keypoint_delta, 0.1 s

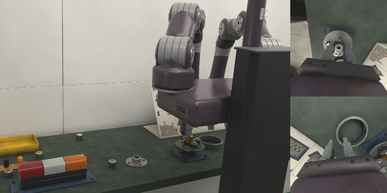R 357 553 1571, 0 100 0, -9 0 -100, 31. L 208 519 1384, 0 100 -1, -45 1 89, 33. Base. Camera 638, 1 26 97, 100 -6 0

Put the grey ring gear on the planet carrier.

R499535504 L499519502514499469484500527 B500500500
